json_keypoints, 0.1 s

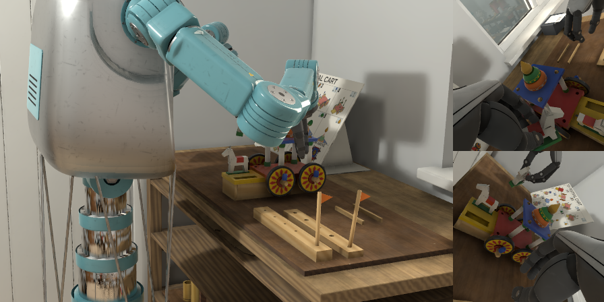R 431 -154 924, 13 -2 -99, 46 89 4, 23, tips 15 28 124, 21 66 125, 4 66 125. L 403 122 966, -14 -6 -99, -89 44 10, 11, tips 15 -33 125, 22 -58 126, 4 -60 125. Base. Camera -366 -1599 1307, 38 90 -23, 92 -38 2
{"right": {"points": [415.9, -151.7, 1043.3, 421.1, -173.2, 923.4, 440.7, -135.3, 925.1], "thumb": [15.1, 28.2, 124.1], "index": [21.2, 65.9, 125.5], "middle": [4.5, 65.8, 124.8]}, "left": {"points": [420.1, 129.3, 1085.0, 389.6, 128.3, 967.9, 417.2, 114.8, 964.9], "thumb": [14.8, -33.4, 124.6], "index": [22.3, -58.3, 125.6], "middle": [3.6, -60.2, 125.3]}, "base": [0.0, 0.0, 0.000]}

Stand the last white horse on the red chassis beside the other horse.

{"right": {"thumb": [15.2, 27.9, 124.1], "middle": [4.5, 65.9, 124.8]}, "left": {"points": [413.7, 98.3, 1084.6, 385.0, 100.5, 967.7, 401.2, 89.0, 965.2], "thumb": [17.0, -50.9, 118.8], "index": [20.1, -47.0, 121.7], "middle": [3.9, -54.9, 123.3]}, "base": [-0.2, -0.2, 0.000]}
